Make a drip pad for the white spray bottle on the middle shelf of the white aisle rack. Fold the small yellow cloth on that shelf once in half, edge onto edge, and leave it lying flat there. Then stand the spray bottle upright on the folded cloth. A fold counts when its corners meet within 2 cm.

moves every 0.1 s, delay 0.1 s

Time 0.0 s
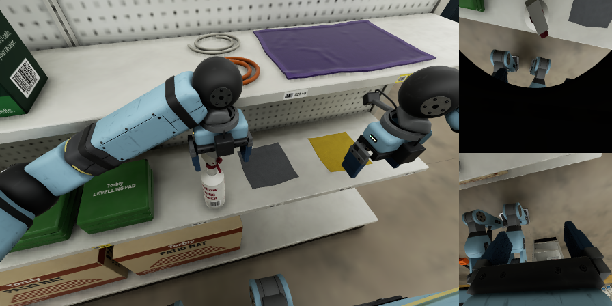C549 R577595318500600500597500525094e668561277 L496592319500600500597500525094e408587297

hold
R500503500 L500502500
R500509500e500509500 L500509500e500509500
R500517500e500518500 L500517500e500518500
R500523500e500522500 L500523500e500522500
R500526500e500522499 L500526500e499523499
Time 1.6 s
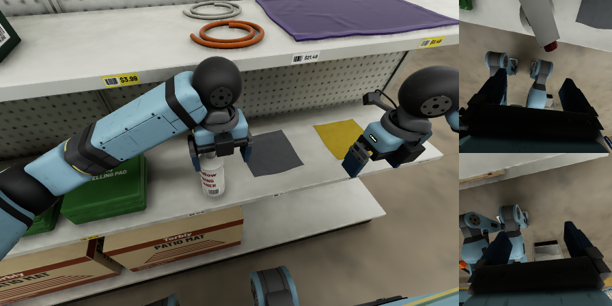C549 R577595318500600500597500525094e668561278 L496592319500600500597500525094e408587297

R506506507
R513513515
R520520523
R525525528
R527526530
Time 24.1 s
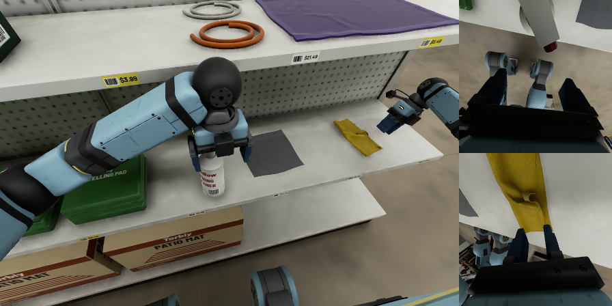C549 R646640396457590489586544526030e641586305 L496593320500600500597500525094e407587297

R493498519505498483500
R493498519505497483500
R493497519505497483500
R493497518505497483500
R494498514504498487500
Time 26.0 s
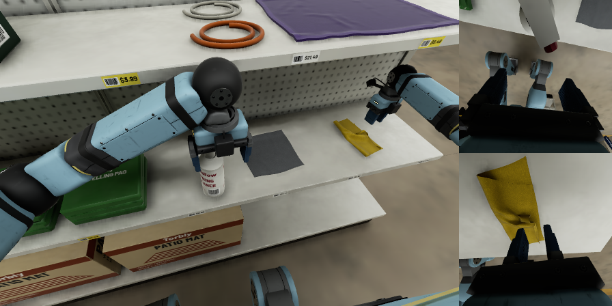C549 R641640405501600500594499535030e641584307 L496593319500600500597500525094e408587297

R496519468 L500500500
R496519468
R497519470500499500500
R498520478
R498519487
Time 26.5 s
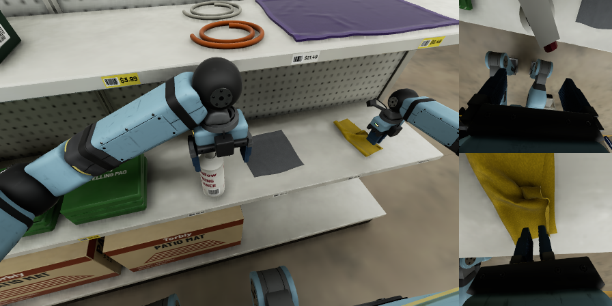C549 R639651389500600500593500536014e652586292 L496593319500600500597500525094e407587297

R499515494
R499511498e499501501
R500507500
R501504501
R500504500
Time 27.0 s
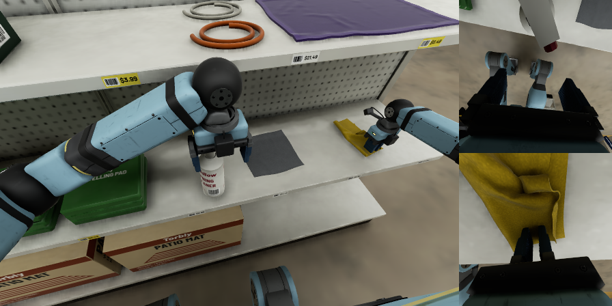C549 R639657386500600500593500536014e652587290 L496593319500600500597500525094e408587297

R500504500
R500505500
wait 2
R502505501500500500507
R503506501500500500514
R504506501
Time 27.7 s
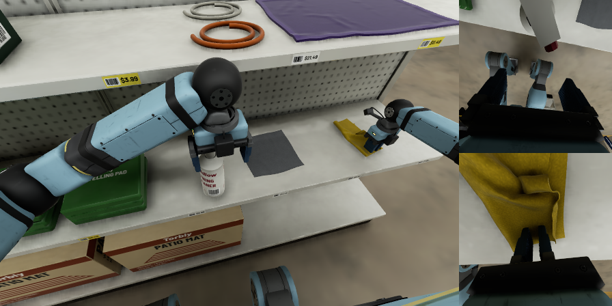C549 R639657387500600500593500536014e652588290 L496593320500600500597500525094e408587297

R504506501500500500519
R504506501
R504506501500500500508
R504506501
R504506501500500501507
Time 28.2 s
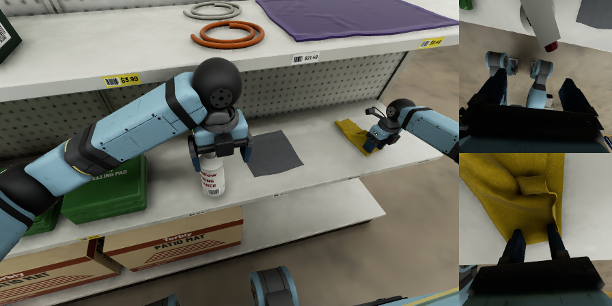C549 R641657388500600500593500536041e652588291 L496593320500600500597500525094e408587297

R504506501
R503506501500500500500
hold
R502506500
hold
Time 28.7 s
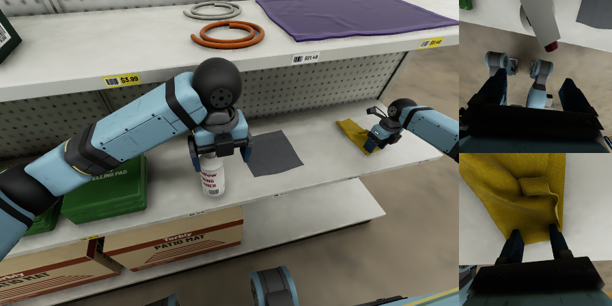C549 R643657388500600500593500536047e652588291 L496593320500600500597500525094e408587297

hold
hold
R501500500
R501493500500501500508
R499487503500508500500
R497482506500515500500
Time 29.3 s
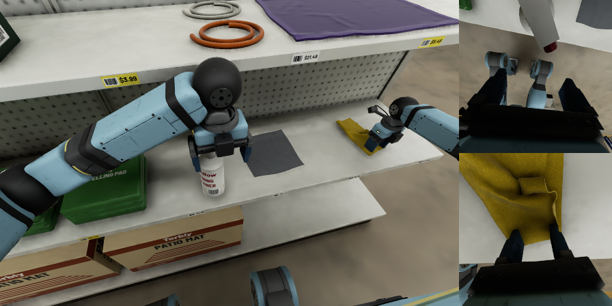C549 R643654388500600500595500531055e652586291 L496593319500600500597500525094e407587297

R496483507500517500500
R497486507500518500500
R498489507500518500500
R498491507500518500500
R498495506500518500500
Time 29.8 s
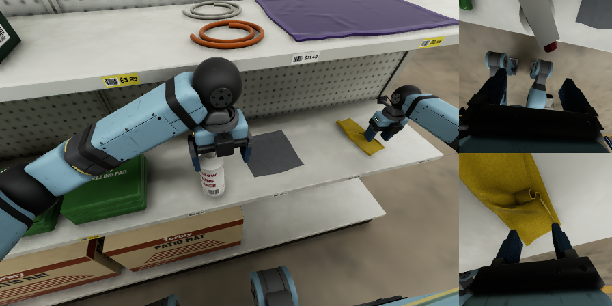C549 R641647392500600500600500501055e651586293 L496593319500600500597500525094e407587297

R498498506500518500500
R497499507500518500500
R497499507500518500500
R498499506500518500500
R498500506500518500500
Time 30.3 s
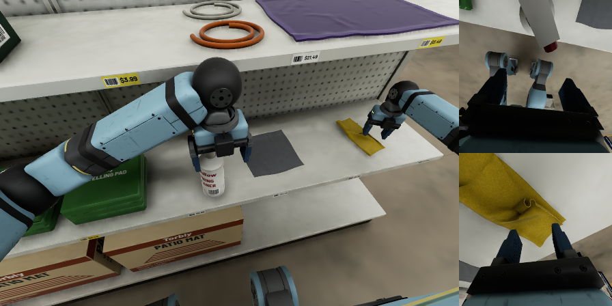C549 R640646396500600500593500464055e647588296 L496593319500600500597500525094e407587297

R498500507500518500500
R498499506500518500500
R498499506500518500500
R498499506500517500500
R498499506500517500500
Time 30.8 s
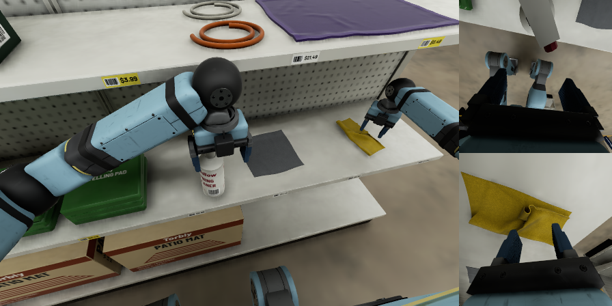C549 R639645399500600500575500434055e643590299 L496593319500600500597500525094e407587297

R498499507500518499500
R497499507500518499500e495500507
R497499506500518500500
R499499506500518500500
R498499506500518500500
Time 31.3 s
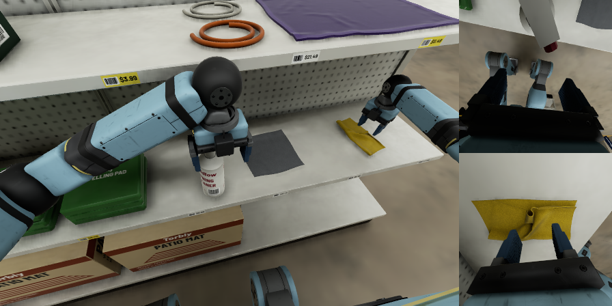C549 R637644402500600500552500414055e641591302 L496592319500600500597500525094e407587297

R498499506500518500500
R498500506500517500500
R498500505500514500500
R499499504500509500500
R499499502500504500500
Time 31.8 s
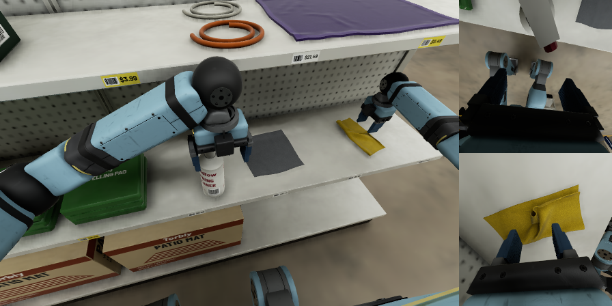C549 R636644405500600499524500403055e637592305 L496592319500600500597500525094e408587297

hold
hold
hold
R501512498501498500500
R501524496501495500500
R501526497
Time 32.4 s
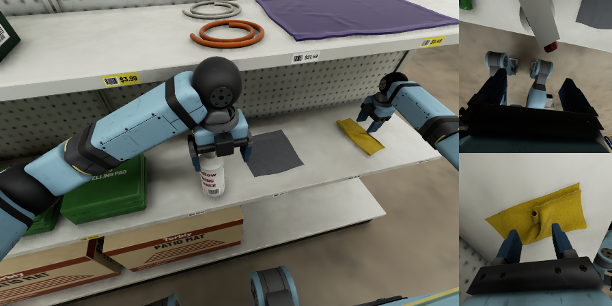C549 R637647405500600500524500403055e636594305 L496592320500600500597500525094e408587297

R501520499
R500513499
R500510499
R500507500
R500505500
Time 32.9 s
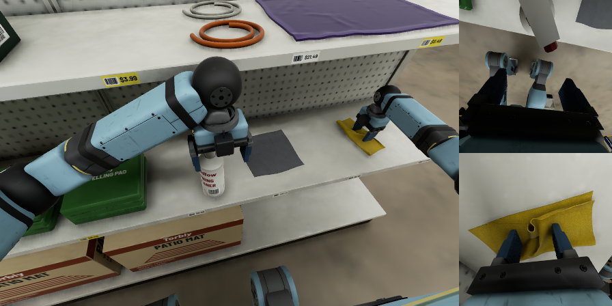C549 R637656404500600500526500403055e634596305 L496592319500600500597500525094e407587297

R500503500
R500504500
hold
hold
R500505501500499500506
R500506503500499500512
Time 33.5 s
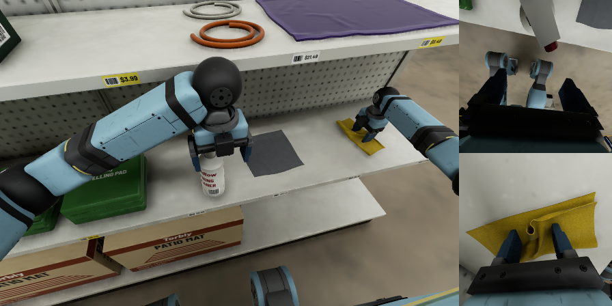C549 R637657405500600500526500403055e634596305 L496592320500600500597500525094e408587297

R499506504
R499506503500500500514
R499506503
R499506503500500500506
R498506503
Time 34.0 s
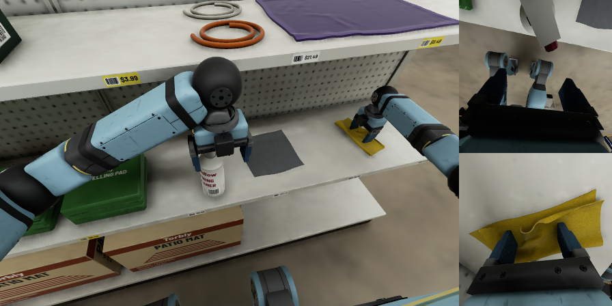C549 R637657407500600501527501404078e632596307 L496592320500600500597500525094e408587297

R498506502500500500506
R499506503
R499506503500500500506
R499506503
R499506502
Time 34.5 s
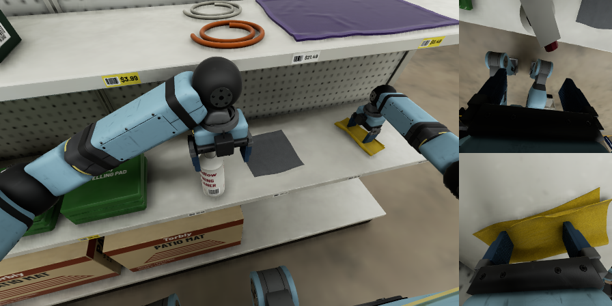C549 R636657408501600500526500404089e631595309 L496592320500600500597500525094e408587297

hold
R499506501
hold
hold
hold
R500499500
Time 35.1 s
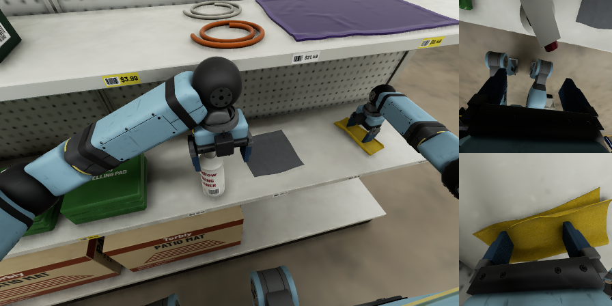C549 R636657409501600500526500404089e630595310 L496592320500600500597500525094e408587297

R500490501
R503477502
R506465501
R510463500e514484499
R513467500
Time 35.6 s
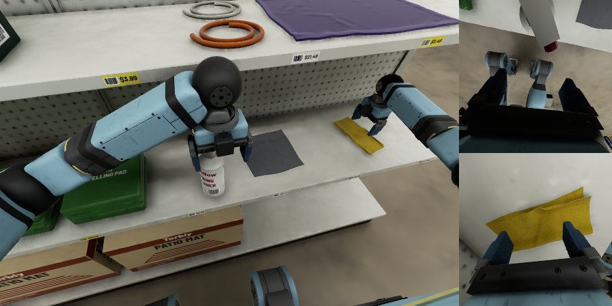C549 R638644409501600501527500404090e635591309 L496593319500600500597500525094e408587297

R512474500
R508483500
R504492500
R502498500
hold
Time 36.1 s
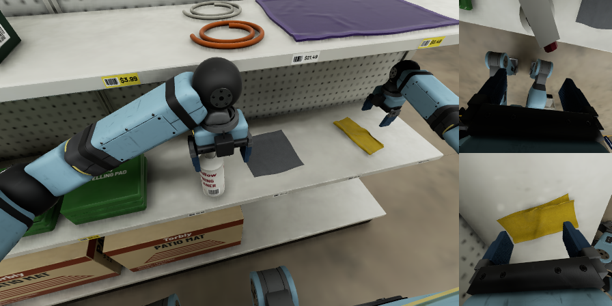C549 R642636409500600501526500404090e637587308 L496593319500600500597500525094e407587297

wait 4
R499500501
hold
hold
hold
R508513495500494500489
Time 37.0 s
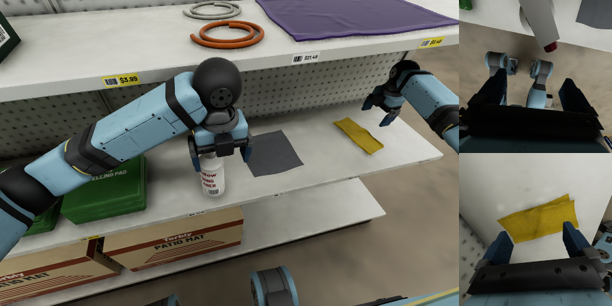C549 R642636409501600500526500404090e637587309 L496593319500600500597500525094e407587297

R516526491501487500500
R519532489501485499500
R518530490501485499500
R513527492501489499500
R507523496501494499500
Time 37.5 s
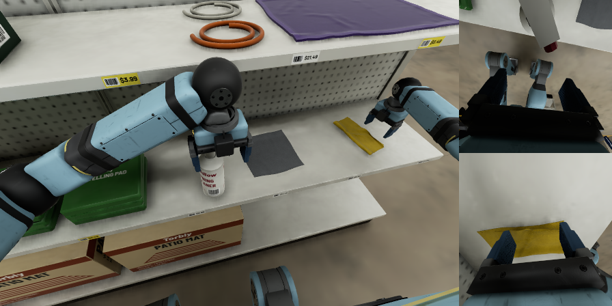C549 R650649404501600502548501412079e639590305 L496593319500600500597500525094e407587297

R502518498
R501511500500499500500
R500506500
R499504500
R500503500
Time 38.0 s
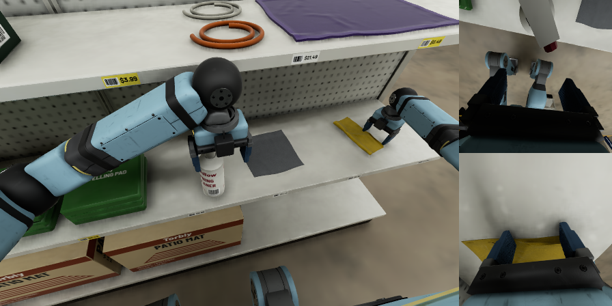C549 R651657404502600503551501414079e637592305 L496593319500600500597500525094e407587297

R500503500
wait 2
R500505500
R500506500500500500505
R499506501
R499506502500500500509
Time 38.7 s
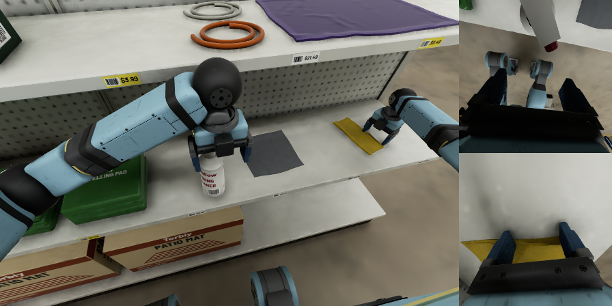C549 R651657404502600502551501414079e637593305 L496593320500600500597500525094e408587297

R499506502
R499506502500500500505
R498506502
hold
R499506501
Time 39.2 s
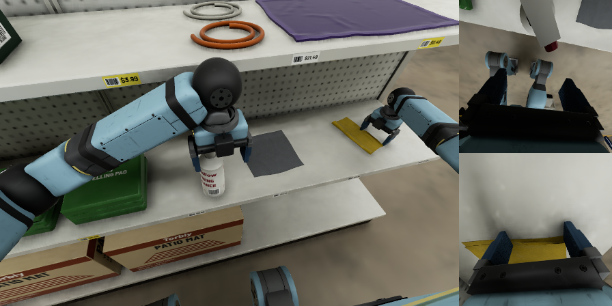C549 R651657405501600502551501414092e636592307 L496593320500600500597500525094e408587297

R499506502
hold
hold
hold
R500498500
R500488500
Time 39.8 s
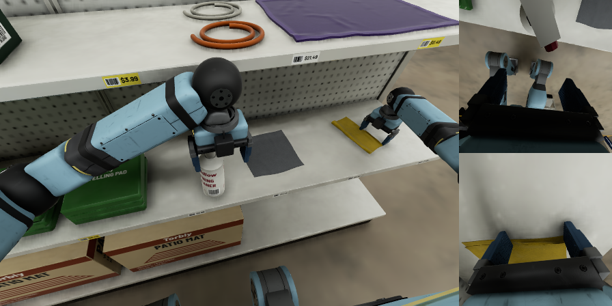C549 R651657405501600502551501414092e635592308 L496593320500600500597500525094e408587297

R499472500
R495460501
R486461502
R479466503e507491499
R480474504
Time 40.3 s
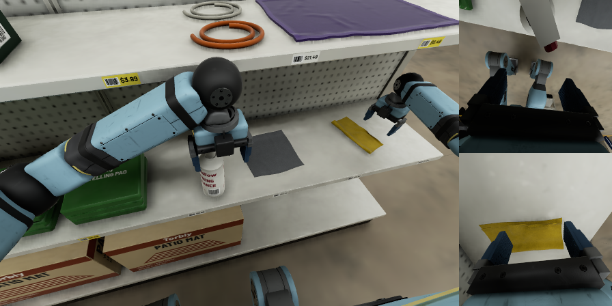C549 R647642406502600502551501414093e640589305 L496593320500600500597500525094e408587297

R487482503
R493492501
hold
hold
hold
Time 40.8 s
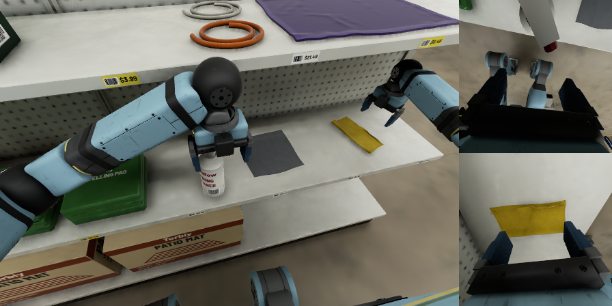C549 R641634407502600502551501414093e641587305 L496593319500600500597500525094e407587297

R490500495503497499500 L494500495e489493500
R480499488507494499500 L486500490e477485500
R470498481510491499500 L479500485e467479499
R464498477511489498500 L475500482e463473498
R460498475512487498500 L473500481e461469496
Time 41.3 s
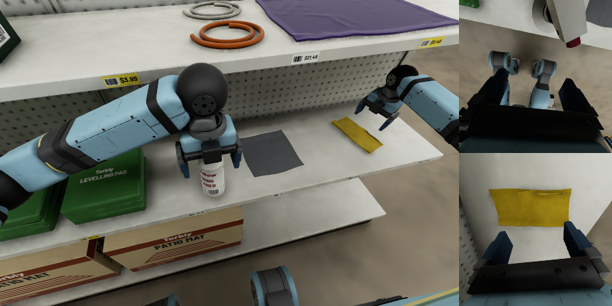C549 R629633399503599516562511422093e649588294 L488593313500600500597500525094e394578296

R459498475512487498500 L472500480e461469493
R460498475512487498500 L473500479e463468491
R460498475512487498500 L474500481e465467490
R459498475513487498500 L479499485e472471491
R459497475513487498500 L486499490e482484493
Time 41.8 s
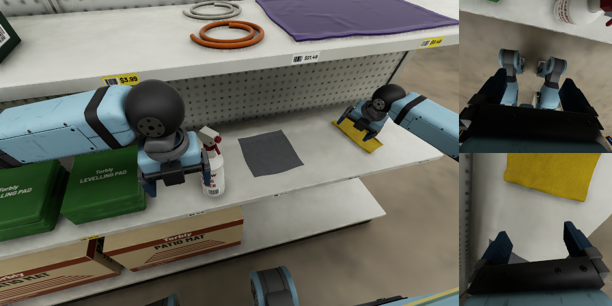C549 R607632385501592540579524444093e658587281 L475593304500600500597500525094e377563292

R508501505497502501500 L501500500
R526503516492508501500
hold
L500500499
hold
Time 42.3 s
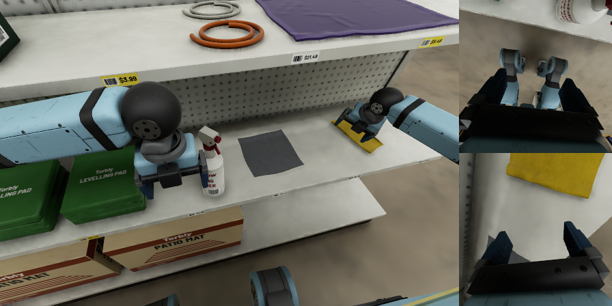C549 R608632386501593538578523442093e657587282 L475593303500600500597500525094e377563292

hold
Le502513498
Le505529495
Le508534494
Le510532494
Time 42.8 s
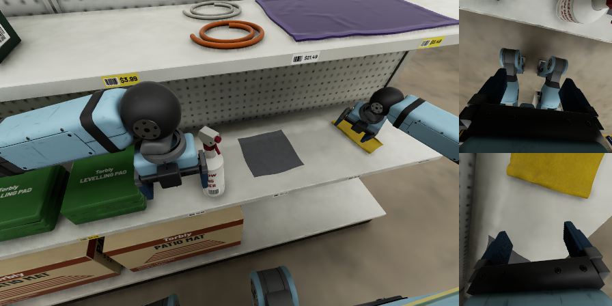C549 R609632386501593538578522442093e657587282 L475593303500600500597500525094e378569291

Le511530494
Le507521495
hold
hold
R498500499
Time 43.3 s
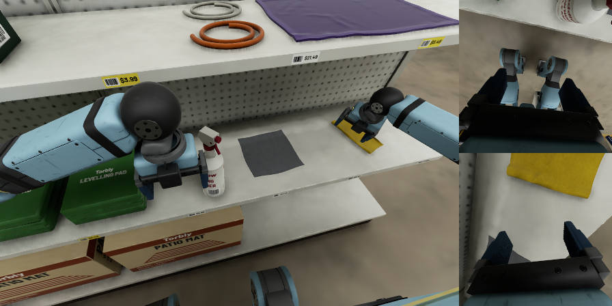C549 R609632386501593538578522442093e657587282 L475593303500600500597500525094e382581288

R490499493503497500500
R480497487506494499500
R470496480509490498500
R462495476512488498500
R459495474513487498500
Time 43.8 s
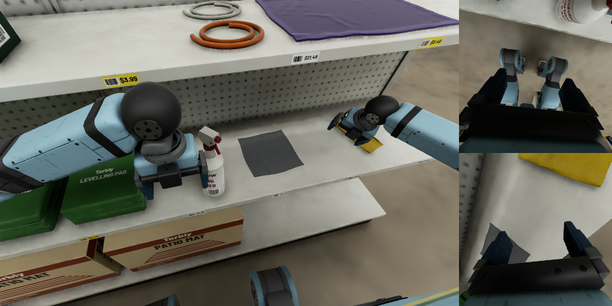C549 R598631380498588547585526454093e659586278 L475593303500600500597500525094e382581288

R458494474513487498500
R458494473512487498500
R458495473512487498500
R458495473513487498500
R457494473513487499500
